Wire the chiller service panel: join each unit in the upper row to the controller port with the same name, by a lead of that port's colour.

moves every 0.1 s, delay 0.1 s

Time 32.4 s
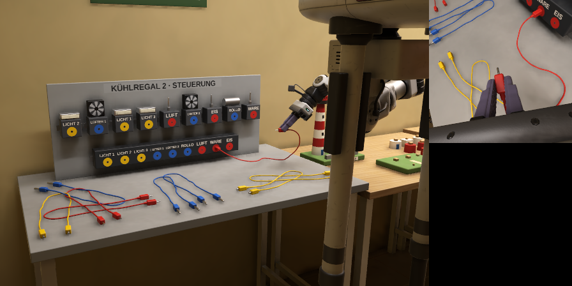C514 R567589654433574500500500600014e652534576

R491494525500529500500
R490494524500529500500e494477499
R491495524500529500500e489473501
R491495525500529500500e483470504
R492495525500529500500e476467506
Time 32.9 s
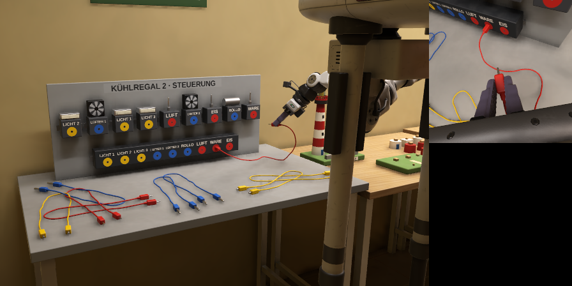C514 R562586667441573534550500587014e648521576

R491495526500529500500e467463509
R491496527500529500500e457460511
R489496529500526500500e455470514
R487496531500521499500e462489517
R486498533500514499500e475513521
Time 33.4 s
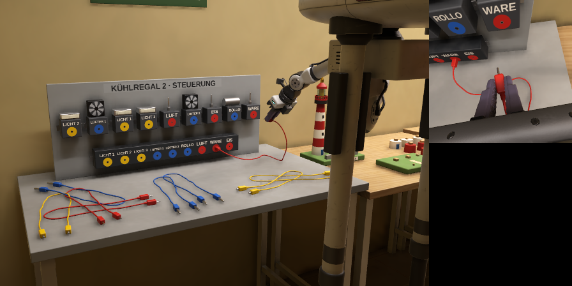C514 R557583679461572557582500557014e632507581

R486501533500508500500e486529522
R487503529e491533520
R489502522e494529515
R494501512e497517508
Re500506502
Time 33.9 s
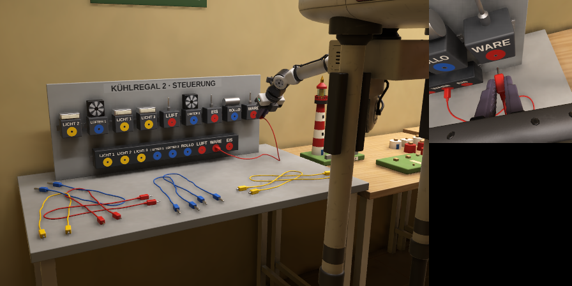C514 R549583695469573561589500545014e623519591

hold
hold
R498498504
R495497508501500499500
R494498510
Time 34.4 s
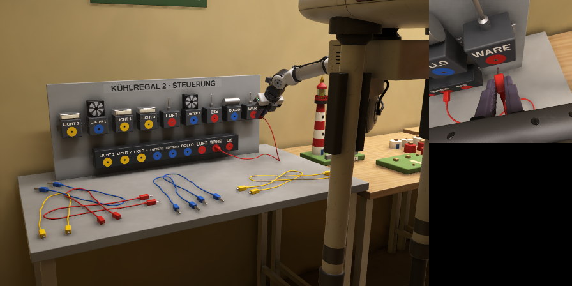C514 R549583697469572562590500545014e622521592

R495500510
R496500510501500501500
R494501510
R495502510502500501500
R494503511503500501500
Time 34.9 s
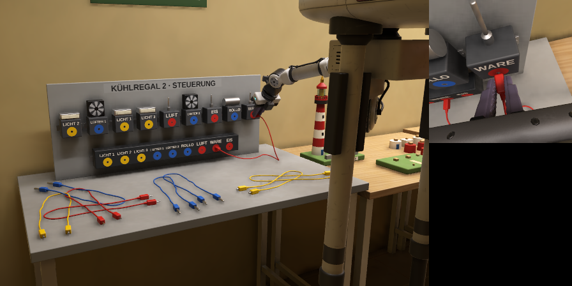C514 R546582701470572563590499544014e619524595

R495503509
R496502508
R498501504501500501500
R500500499499500500500e500496499
R501500498e500496499
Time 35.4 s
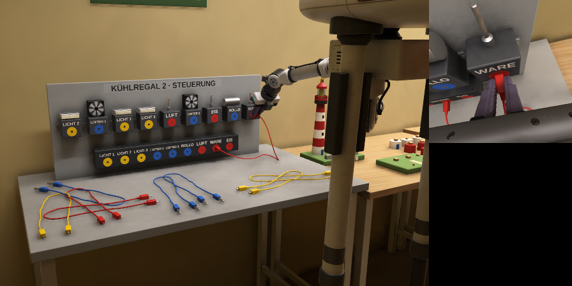C514 R546582702469571563590499544014e619524595

Re499497500
hold
hold
R500500499499500499514
hold
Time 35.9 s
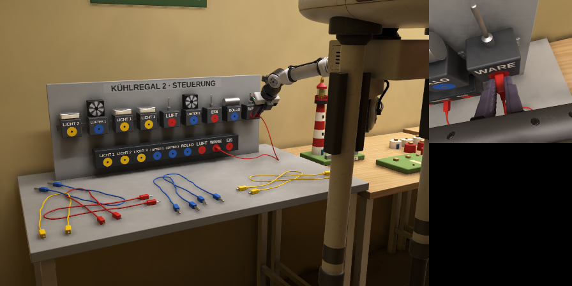C514 R546582702470572563590499544014e618523595

hold
hold
hold
hold
hold
hold
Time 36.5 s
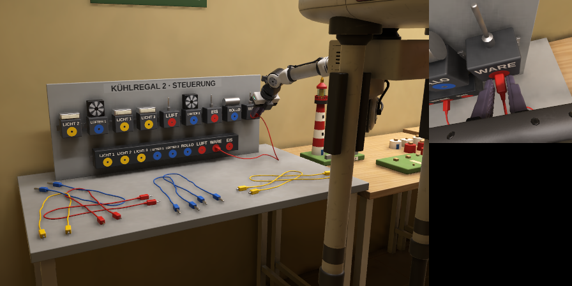C514 R546582701470572562590499544028e618523595

R501498498
R504491492
R508483484e518491490
R513478475e529493485
R516480467498499500500e536498482
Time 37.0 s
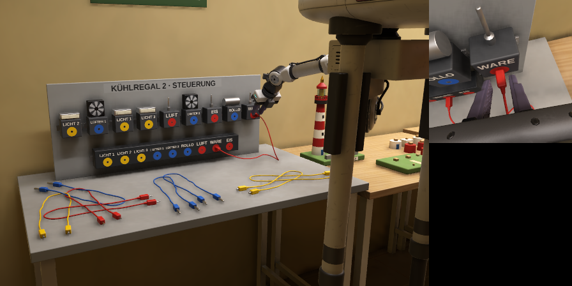C514 R548578696470572562590499544028e625520591

R518485458497497499500e540504480
R516491451496494499500
R505499448497486499500
R491505449497477499500
R481509454498472499500e520520492
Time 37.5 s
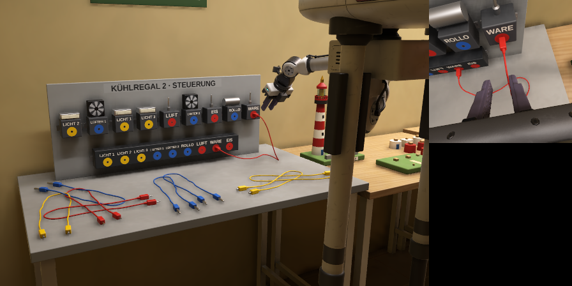C514 R555573676465575556585500553028e641521581

R476511459499470500500e513525498
R473511463499470501500e507529503
R472511464500470501500e501531507
R473511465500470501500e497531509
R474511465500470501500e494531510
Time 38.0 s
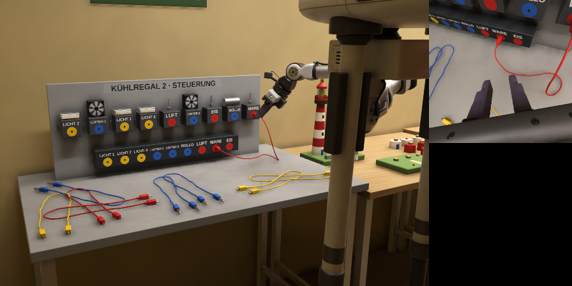C514 R543578654443577530547500588028e647534581

R474511465500471500500e489526512
R474511465500471500500e484523514
R474511465500470500500e481521515
R474511465500470501500e479520515
R474511465500471501500e475516516
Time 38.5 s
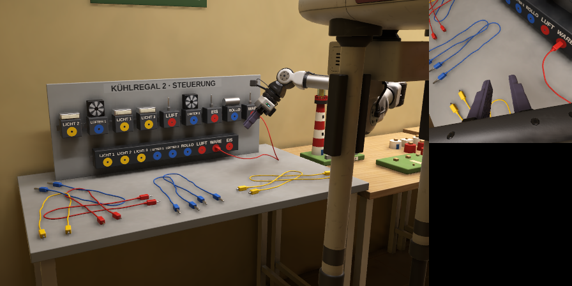C514 R527585634436577493489500599028e639549588

R475512466500471500500
R475512466500471500500
R475512466500471500500
R475511466500471500500e463509515
R475511466500471500500e461504514
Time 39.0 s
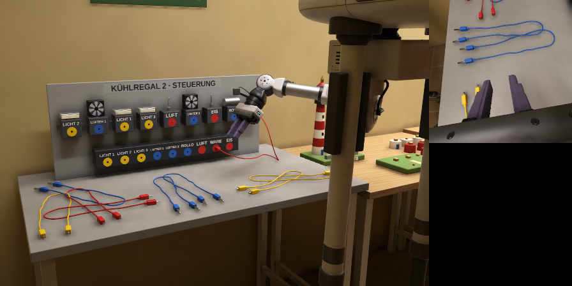C514 R514591615449577461440500580028e622556597

R475511466500471500500e457504513
R475512466500471500500e454507511
R475512466500471500500e451505509
R476512466500471500500e451504506
R476511466500471501500e449499504
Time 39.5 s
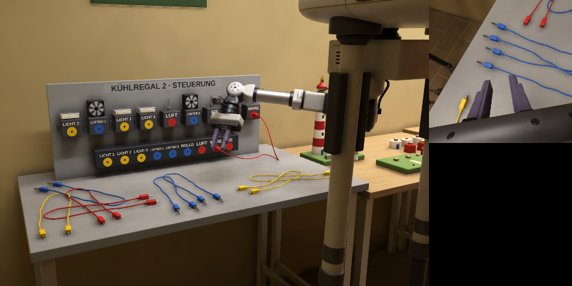C514 R500597597476577440407500538028e597559602

R475511466500471501500e447496501
R475511467500471500500e444497497
R476512467500472500500e444501493
R476514466500472500500e444502489
R477515465500472500500e444503485
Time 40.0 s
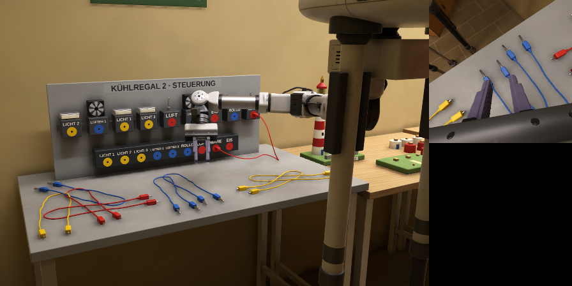C514 R488603581506576436400500490028e574558601

R480517467500474500500e450505483
R485519470500479500500e462506484
R494520477500488501500
R502518485
R504511493
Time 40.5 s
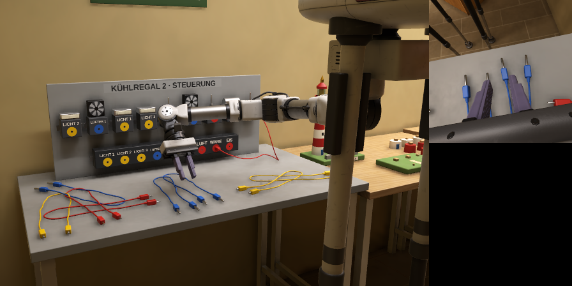C514 R480613564531576444413500451028e552562594

hold
hold
R502510493
R505520487500501500500
R506526485e506511500
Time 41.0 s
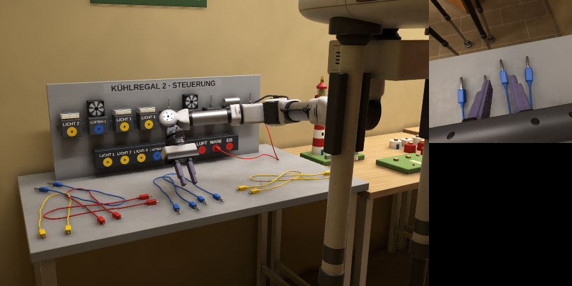C514 R481618561531577443413500452028e553566594

R504526488500501500500
R502524492
R501520497
R500512500
hold
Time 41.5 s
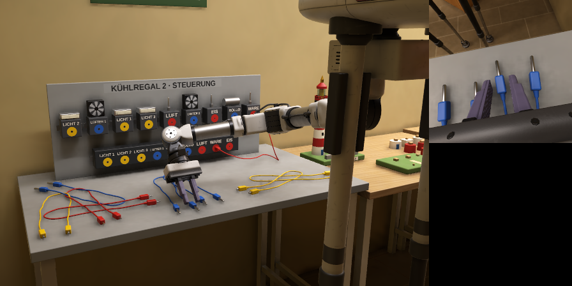C514 R483630557530576443412500453028e554571593

R500500500
R500500500500500500472
R500500500
hold
hold
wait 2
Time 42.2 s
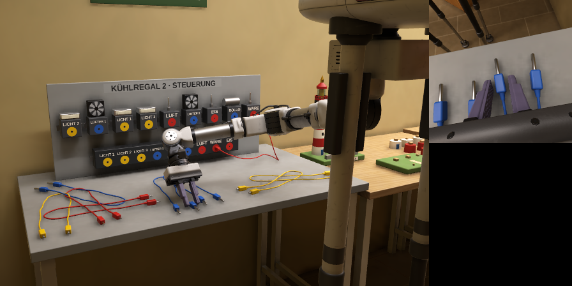C514 R483630557530576443412500453015e554571593

hold
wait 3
R500487500500501500500
R500474502500502500500e503487505
R500465508501509500500e511483509
R500463513500516499500e523483512
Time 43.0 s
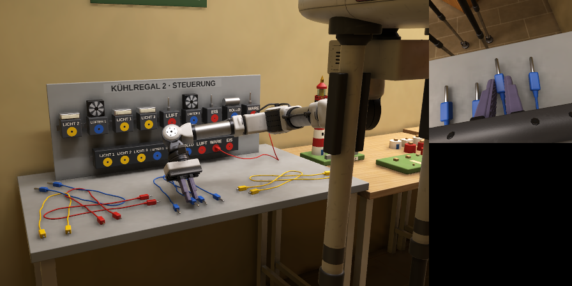C514 R482625557530577443411500454014e555569594

R501467518500523500500e529488513
R501473520499526500500e534492512
R500476521499528500500e537491511
R500477522500528499500
R500478522500528499500
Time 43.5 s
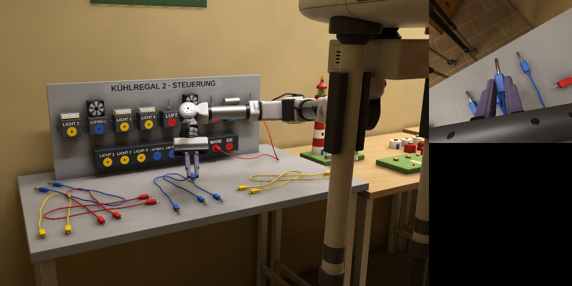C514 R483609566504576436400500493014e571562600

R501481523500528500500
R501485523499528500500e535492504
R500487524499527500500
R500490524500527500500
R501493525500528500500
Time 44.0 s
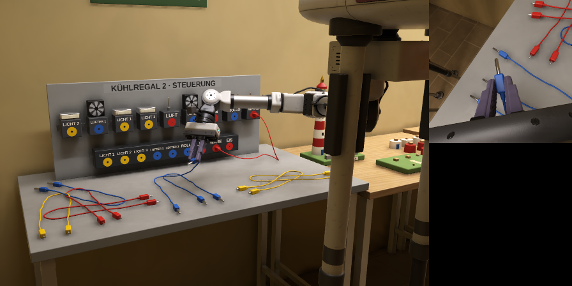C514 R483599580470576443412500547014e592558603

R501496525500528500500e532491498
R501498526500528500500e527487498
R500500526500528500500
R501502527500528500500
R501503527500528500500
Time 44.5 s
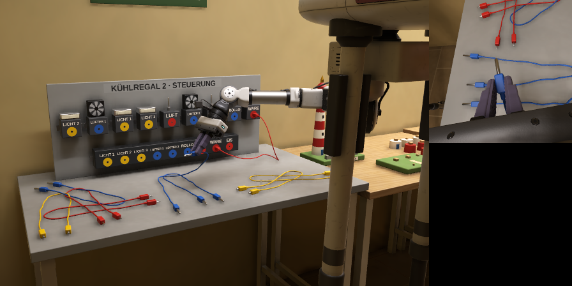C514 R484597592447576462443500582014e604554602

R501505527500528500500e514480497
R501506528500528499500e511473497
R502507528500528499500e504473498
R502509528500528500500e499474498
R502508529500528500500e496471498
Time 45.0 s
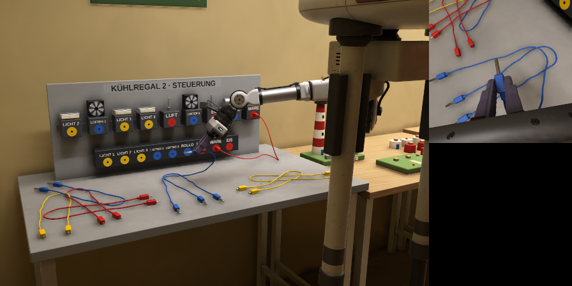C514 R484600608435576497495500600014e611540600

R502510528500528499500e492479499
R502509528500529499500
R502509529500529500500
R502508529500529500500
R502508529500529500500
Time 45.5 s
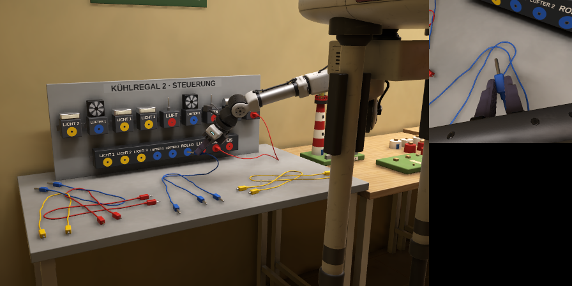C514 R485605623441576529544500590014e606537601

R502508529500529500500e480514505
R501509530501528500500e478510504
R500510531501527500500
R497511532500523500500
R494510533500518500500
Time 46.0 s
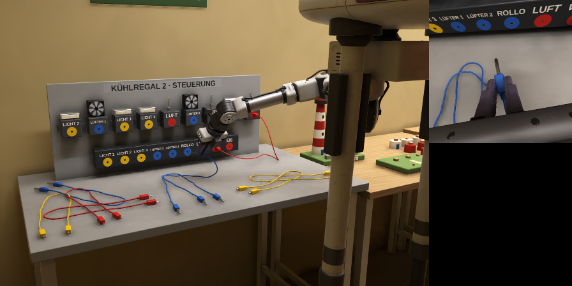C514 R486609637460575552580500561014e597543602

R491512532500511499500e475510501
R488511530500505499500e478508500
R488509526500502500500e481508500
R490508520e486506500
R494504511e493504499
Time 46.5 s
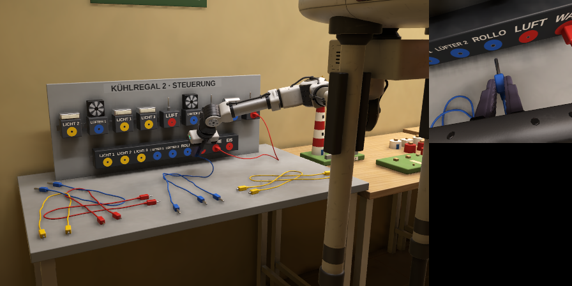C514 R481614654471576559590500544014e585549603

Re497500500
hold
hold
hold
hold
R497500505501500500500
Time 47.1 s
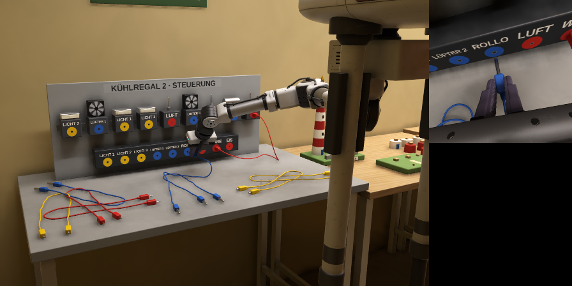C514 R480615656471576559590500544014e582549603

R494500509
R493500511
R494500511
R495500511
R494500512
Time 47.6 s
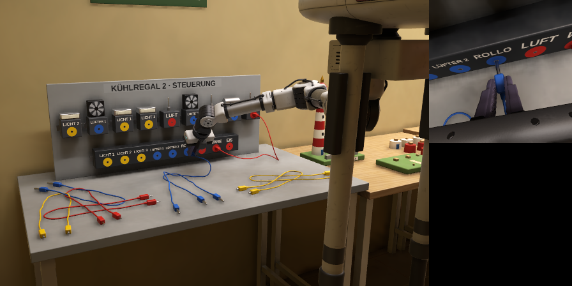C514 R477615661471575559590500544014e578551602

R494501512
R494502512502500501500
R493503514503500502500
R493503514503500502500
R495503510
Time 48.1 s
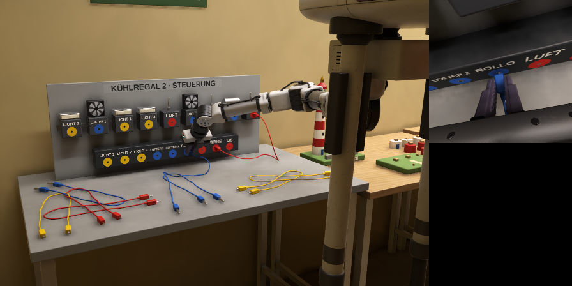C514 R475615666470574560590500544014e575553602

R496503509
R498502504501500500500e498497500
R500501500499499500500e501495500
R500500499
R500501499499500500500
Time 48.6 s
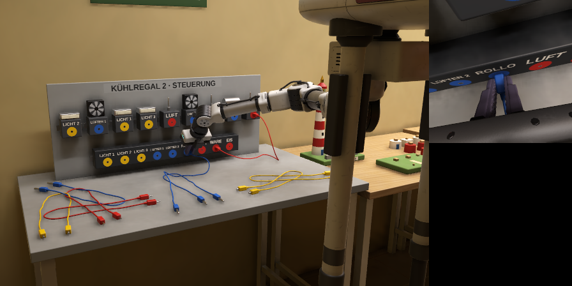C514 R475615666470574560590500545014e575551602

hold
hold
R500501499500500500514
hold
hold
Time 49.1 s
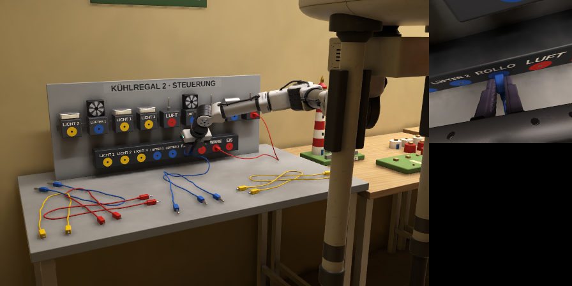C514 R475615666470574560590500544014e575551602

hold
hold
hold
R501498499
R504490493
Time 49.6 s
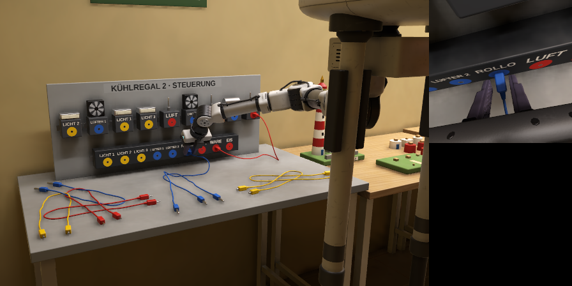C514 R475615665470575560590500545028e576551602

R508481485
R513477476499500499500
R516480467e523482502
R519485458499498499500e528482501
R520491452498494500500e531485500
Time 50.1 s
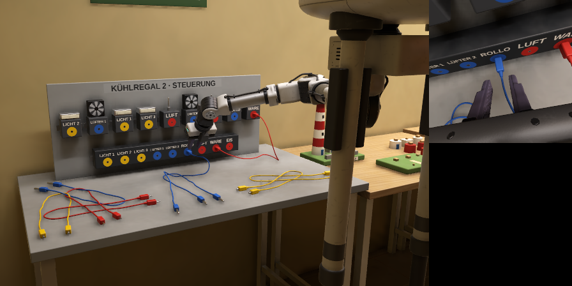C514 R481605651470575559589500546028e587543603

R515496451498485499500e532491499
R506496454499477500500e530492498
R499499459499472500500e528493497
R496502465499470500500e521495497
R493501470499470500500e517494497
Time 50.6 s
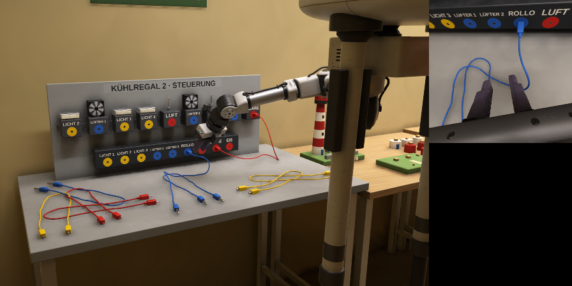C514 R485604630453577544568500573028e599540602

R492501472500470501500e510495498
R492501472500470501500
R493501472499470501500
R493502472499471500500
R493501472500470500500
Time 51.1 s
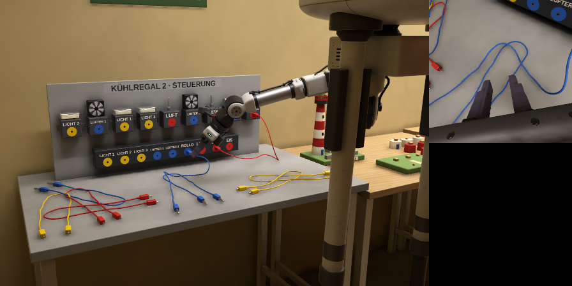C514 R481605614437577510516500599028e605538601

R493500471500470501500
R493500471500470501500
R493500472500470501500
R493501472500470501500e484525502
R494501472500470501500e479519502
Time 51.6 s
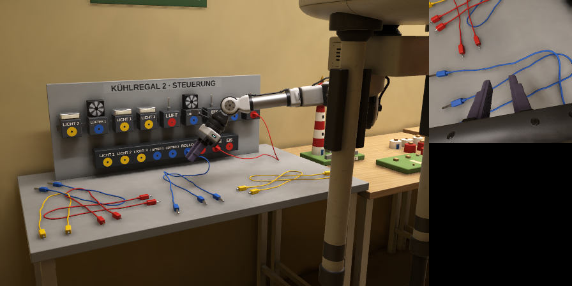C514 R477606599440576476463500593028e601551602

R494501472501470500500
R494501472501470500500
R494501472500470501500
R494501472500471501500e465508499
R494502473500471500500e462502498
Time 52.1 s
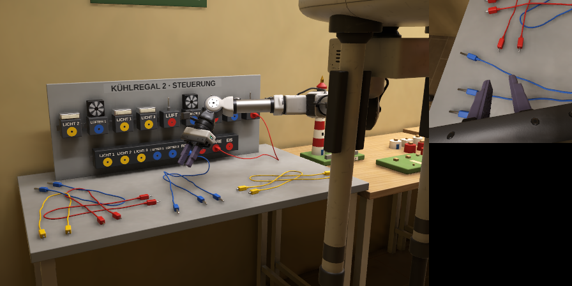C514 R474607585459576450423500564028e590558602

R494502473500471500500e460502496
R495502473500471500500e459504494
R495503472500471501500e459503492
R495505472500471501500e458501490
R495508472500474500500
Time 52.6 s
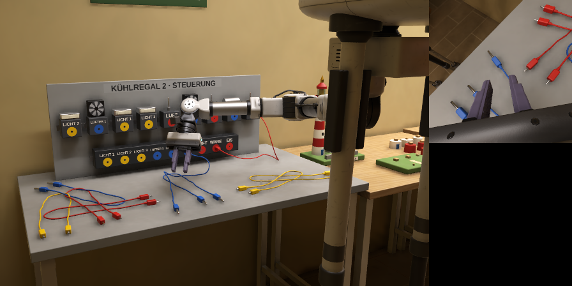C514 R471608570490576436401500516028e569560600

R496512473500478500500
R499516477500487500500
R501517484500495500500
R501511492
hold
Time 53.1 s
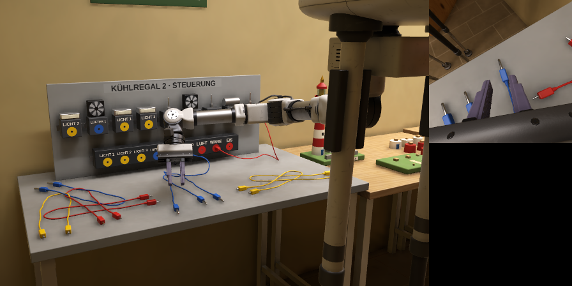C514 R470615559507576436401500489028e556564595

hold
hold
R500510493500496500500e494502497
R500520485500493500500e489506494
R499526482500492500500e487510492
R499526486500493500500e489512492
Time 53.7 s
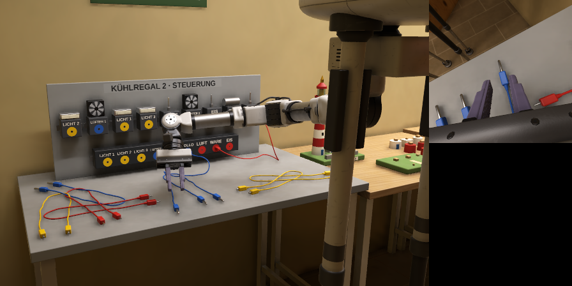C514 R470619555510576436401500484028e554565594

R500524492e493511494
R500521497
R500512499
hold
hold
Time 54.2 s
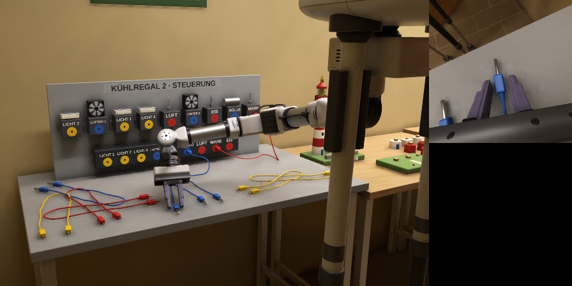C514 R470630551514576437403500478028e550571591

R500500501500500500472
hold
R500500500
hold
hold
hold
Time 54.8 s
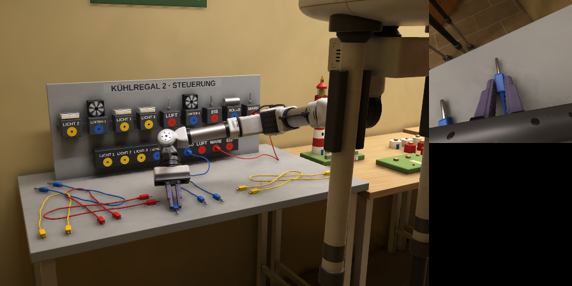C514 R470630551515576437403500478014e550571591

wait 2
R501488500
R501475502500501500500
R504464508500506500500e516483511
R509460515500513500500e527481516
R514461524500520500500e541483519
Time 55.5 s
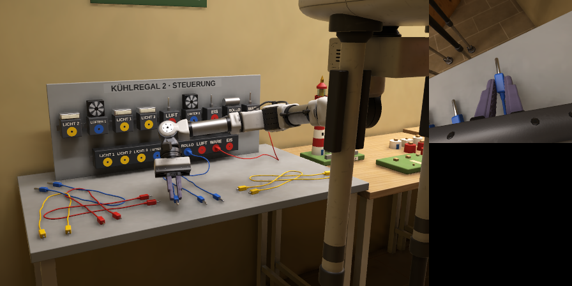C514 R471619554510577437401500484014e557564595

R516464529500525500500e552483519
R518466532499527500500
R518466532499528499500
R518468533499528499500e553485507
R519471534500527500500e552481504
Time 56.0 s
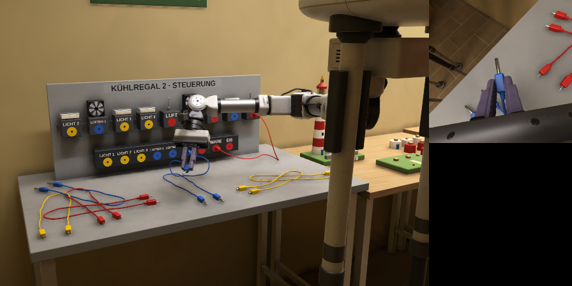C514 R479602568483576438403500526014e579558602

R519474535500527500500
R520478535500528500500
R520482536500528500500
R521484537499527500500e544484492
R521487538499527500500e540481490
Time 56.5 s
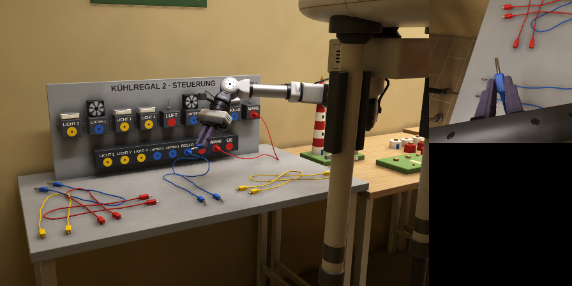C514 R491588588452576456432500573014e610548601

R521490539500528500500
R522493539500528499500
R522493540500527500500
R523496540500527500500e527478486
R523497540500528500500e526476485
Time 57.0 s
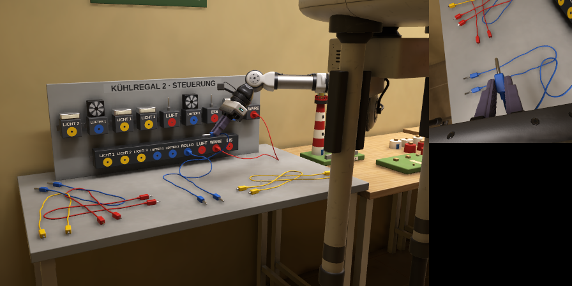C514 R501584607437576481471500596014e626541595

R523498541500528499500e520474486
R523500541500528499500e515474487
R524500542500528500500e511471487
R524500542500528500500
R525500542500528500500e502475491
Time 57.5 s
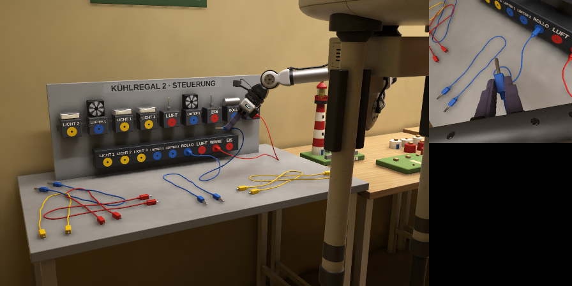C514 R515582631436575517527501596014e636525587

R524500541500528499500e501486495
R524500542500528499500e498490498
R524499542501528500500e497498501
R523499543501528500500e495505505
R521501543500527500500
